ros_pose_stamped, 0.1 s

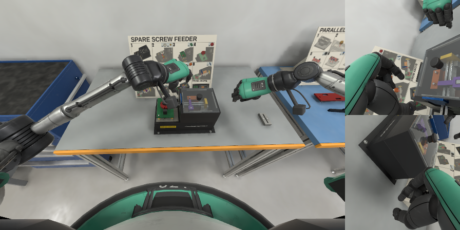R 463 -292 1013, 43 -7 -90, 3 100 -7, 6, tips 15 32 124, 15 62 126, 7 44 74, -9 40 66, -22 39 60. L 466 -35 1095, 43 -14 -89, -52 77 -37, 29, tips 15 -16 125, 15 -77 126, 6 -44 74, -10 -40 66, -21 -39 59. Base. Head 0 52. Camera 87 0 1413, 59 0 -80, 0 -100 0
right_pose: {position: {x: 0.4633, y: -0.2921, z: 1.0132}, orientation: {x: 0.008, y: 0.974, z: -0.036, w: 0.222}}
right_gripper: {position: 0.0059}
right_thumb: {thumb_x: 0.0147, thumb_y: 0.0320, thumb_z: 0.1244}
right_index: {index_x: 0.0155, index_y: 0.0617, index_z: 0.1258}
right_middle: {middle_x: 0.0065, middle_y: 0.0441, middle_z: 0.0736}
right_ring: {ring_x: -0.0095, ring_y: 0.0402, ring_z: 0.0655}
right_little: {little_x: -0.0217, little_y: 0.0393, little_z: 0.0595}
left_pose: {position: {x: 0.4663, y: -0.0348, z: 1.0949}, orientation: {x: -0.308, y: 0.923, z: -0.136, w: 0.188}}
left_gripper: {position: 0.0295}
left_thumb: {thumb_x: 0.0153, thumb_y: -0.0159, thumb_z: 0.1246}
left_index: {index_x: 0.0153, index_y: -0.0771, index_z: 0.1256}
left_middle: {middle_x: 0.0062, middle_y: -0.0436, middle_z: 0.0741}
left_ring: {ring_x: -0.0099, ring_y: -0.0401, ring_z: 0.0658}
left_little: {little_x: -0.0214, little_y: -0.0392, little_z: 0.0593}
base: {forward: 0.0000, left: 0.0000, turn_left: 0.000}
head: {pan: -0.001, tilt: 0.907}

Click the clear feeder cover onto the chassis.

right_pose: {position: {x: 0.4632, y: -0.2922, z: 1.0135}, orientation: {x: 0.008, y: 0.974, z: -0.037, w: 0.222}}
right_gripper: {position: 0.0063}
right_thumb: {thumb_x: 0.0147, thumb_y: 0.0321, thumb_z: 0.1244}
right_index: {index_x: 0.0151, index_y: 0.0621, index_z: 0.1259}
right_middle: {middle_x: 0.0065, middle_y: 0.0440, middle_z: 0.0729}
right_ring: {ring_x: -0.0095, ring_y: 0.0400, ring_z: 0.0648}
right_little: {little_x: -0.0217, little_y: 0.0395, little_z: 0.0595}
left_pose: {position: {x: 0.4800, y: 0.0156, z: 1.1051}, orientation: {x: -0.309, y: 0.918, z: -0.152, w: 0.198}}
left_gripper: {position: 0.0298}
left_thumb: {thumb_x: 0.0150, thumb_y: -0.0155, thumb_z: 0.1246}
left_index: {index_x: 0.0149, index_y: -0.0773, index_z: 0.1256}
left_middle: {middle_x: 0.0060, middle_y: -0.0436, middle_z: 0.0738}
left_little: {little_x: -0.0208, little_y: -0.0385, little_z: 0.0587}
